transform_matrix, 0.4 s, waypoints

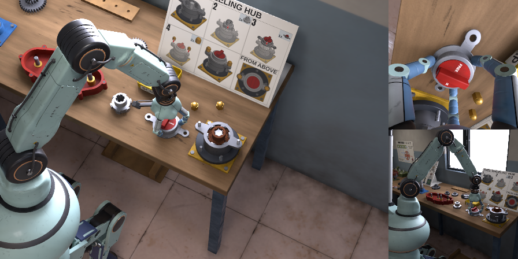R 367 -191 24, -1 1 -100, 100 10 -1, 72, tips 0 -44 146, 38 22 146, -38 22 146. Base. Camera -426 -791 1834, 40 25 -88, 54 -84 1
matrix: -0.096 0.995 -0.007 0.367 0.995 0.096 0.007 -0.191 0.007 -0.006 -1.000 0.024; gripper: 0.072; thumb: 0.000 -0.044 0.146; index: 0.038 0.022 0.146; middle: -0.038 0.022 0.146
base: 0.000 0.000 0.000

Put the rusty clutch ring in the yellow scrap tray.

matrix: -0.107 0.990 0.097 0.373 0.993 0.112 -0.047 -0.199 -0.057 0.091 -0.994 0.074; gripper: 0.088; thumb: 0.000 -0.052 0.146; index: 0.045 0.026 0.146; middle: -0.045 0.026 0.146
